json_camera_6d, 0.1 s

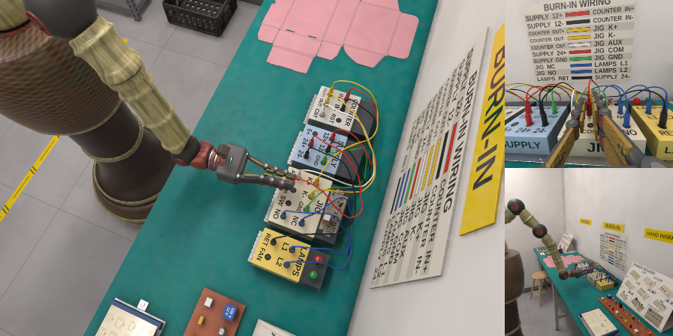R 90 31 836, 95 28 -12, -30 88 -35, 10. Base. Camera 895, -5 -39 -92
{"arm": {"position": [0.090, 0.031, 0.836], "rotation": [-0.011, -0.375, -0.927, -0.304, 0.884, -0.354], "gripper": 0.010}, "base": [0.000, 0.000, 0.000]}

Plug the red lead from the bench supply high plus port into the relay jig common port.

{"arm": {"position": [0.093, 0.033, 0.837], "rotation": [-0.007, -0.374, -0.927, -0.306, 0.884, -0.354], "gripper": 0.000}, "base": [0.000, 0.000, 0.000]}
